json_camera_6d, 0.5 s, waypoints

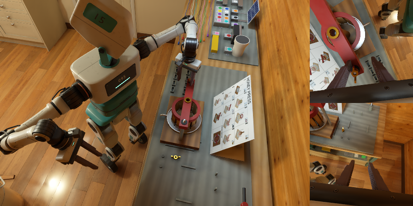R -243 240 882, 49 57 65, -16 80 -58, 44. L 172 -127 1213, 1 58 81, -85 -42 31, 64. Base. Camera 1178, 0 -59 -81
{"right": {"position": [-0.243, 0.240, 0.882], "rotation": [0.857, -0.181, -0.483, -0.159, 0.798, -0.581], "gripper": 0.044}, "left": {"position": [0.172, -0.127, 1.213], "rotation": [-0.524, 0.695, -0.492, -0.852, -0.422, 0.310], "gripper": 0.064}, "base": [0.000, 0.000, 0.000]}

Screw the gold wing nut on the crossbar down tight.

{"right": {"position": [-0.243, 0.240, 0.882], "rotation": [0.856, -0.182, -0.483, -0.159, 0.798, -0.581], "gripper": 0.044}, "left": {"position": [0.157, -0.163, 1.239], "rotation": [-0.411, 0.739, -0.533, -0.912, -0.332, 0.242], "gripper": 0.064}, "base": [0.000, 0.000, 0.000]}
